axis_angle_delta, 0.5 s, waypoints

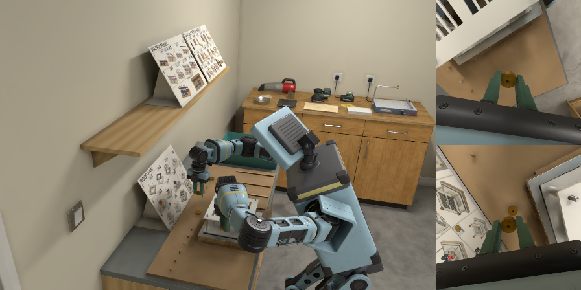R 612 -137 136, 1 1 -100, -94 35 0, 27. L 446 166 163, 1 0 -100, -64 77 -1, 25. Base. Camera 330 1455 1141, 11 -90 -42, -99 -12 2

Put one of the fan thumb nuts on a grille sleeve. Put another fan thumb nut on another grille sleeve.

right position: -2.7 0.2 3.1; rotation: 0.00 -0.01 1.00 52.5; gripper: 0.0
left position: -8.8 -7.1 2.9; rotation: -0.03 0.01 1.00 31.0; gripper: 0.1
base: 0.0 0.0 0.0
